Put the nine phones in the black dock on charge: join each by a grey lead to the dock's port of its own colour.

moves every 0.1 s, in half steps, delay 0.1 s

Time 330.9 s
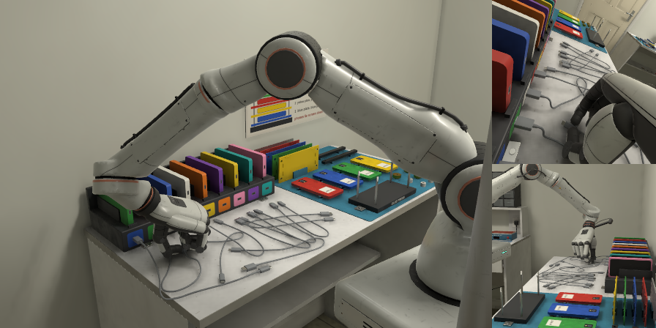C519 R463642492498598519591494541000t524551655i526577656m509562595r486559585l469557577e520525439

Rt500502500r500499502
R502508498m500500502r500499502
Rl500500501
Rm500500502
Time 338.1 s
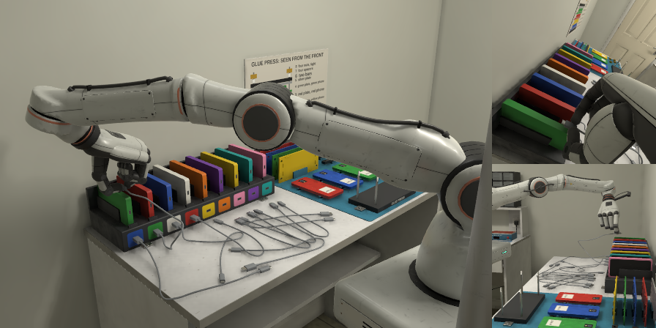C519 R428606504494597522576490564000t524551654i526579657m509563589r485560580l469559573e511547440

R502504504496500502500
R501508508490500503500
R503512508490500503500
R502508504494500502500
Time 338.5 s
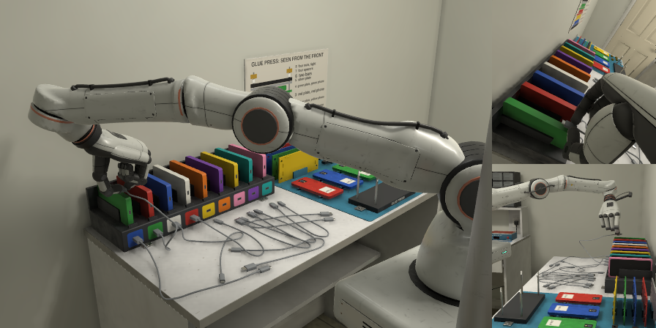C519 R428608505493598517577494564000t524551654i526579657m509563589r485560580l469559573e511548441

R502506502
R502508500
R504504500
R504502498
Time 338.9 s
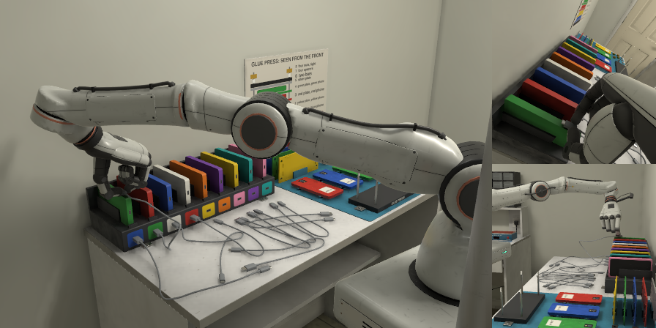C519 R428610505493599516577495564000t524551654i526579657m509563589r485560580l469559573e510551443

hold
hold
hold
R504500500t501505498i501495497m500501500r500501499
